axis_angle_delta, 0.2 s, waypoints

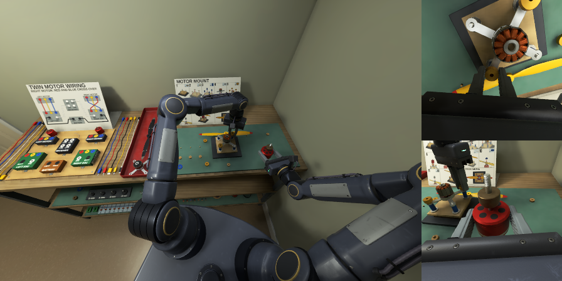R 504 -100 132, 78 57 -26, 59 -81 0, 57. L 595 93 98, 0 0 -100, 3 100 0, 22. Base. Head 20 52. Camera 45 25 716, 58 21 -79, 35 -94 0

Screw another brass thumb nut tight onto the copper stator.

right position: 0.0 0.0 0.1; rotation: 0.15 -0.99 -0.02 0.1; gripper: 4.7
left position: 0.1 0.0 0.0; rotation: -0.08 0.04 1.00 0.3; gripper: 3.7
base: 0.0 0.0 0.0
head: -0.1 0.0
